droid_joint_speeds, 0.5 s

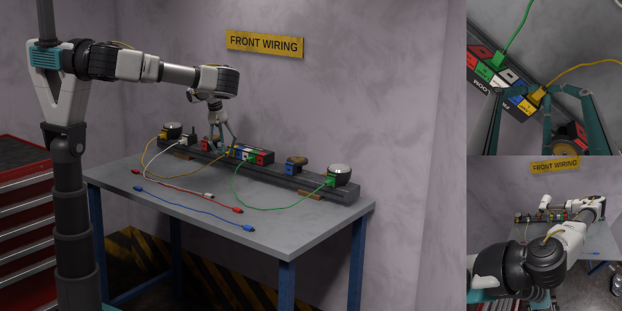R joints 74 47 -98 100 61 -71 -33, 629 -263 102, 22 -9 -97, -4 99 -10, 18, tips 0 -21 199, 12 8 198, -3 11 196. Torso joints 527. Base. Camera -1345 -1517 885, 81 50 -32, 52 -85 0

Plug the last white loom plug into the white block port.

[0.01, 0.18, 0.10, 0.35, 0.03, -0.22, 0.54, 0.74, 0.000, -0.018, 0.000, 0.025, 0.015, 0.002, -0.043, 0.008, 0.007, 0.000, 0.000, 0.000, 0.000]
